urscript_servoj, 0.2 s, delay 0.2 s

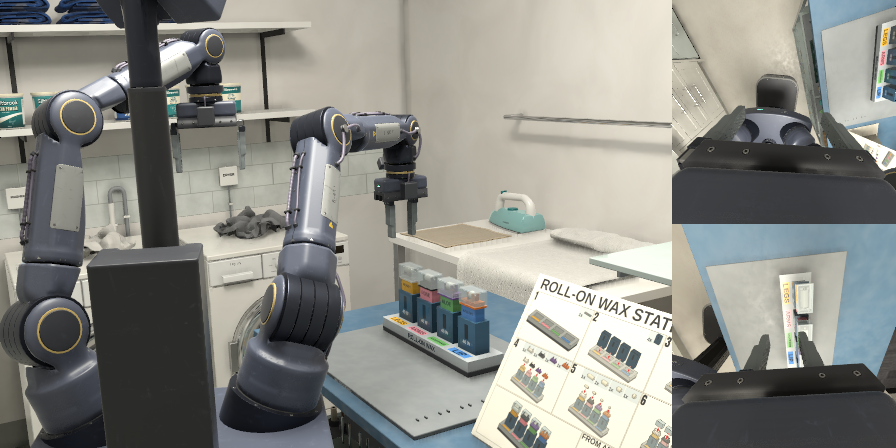R joints -9 38 -58 57 16 87 -58, 512 -455 270, 0 0 -100, 35 -94 0, 41. L joints -51 34 2 49 -14 113 48, 374 -55 457, 0 0 -100, 0 -100 0, 110. Torso joints 576. Base. Camera -1096 -148 622, 98 -10 -20, -11 -99 -4
servoj([-0.1604, 0.6582, -1.0202, 0.9893, 0.2812, 1.5235, -1.0189]) # right
rq_move(160) # right
servoj([-0.8820, 0.5913, 0.0292, 0.8526, -0.2491, 1.9681, 0.8429]) # left
rq_move(0) # left
set_torso([0.576])
set_base([0.000, 0.000, 0.0000])

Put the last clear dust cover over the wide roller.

halt
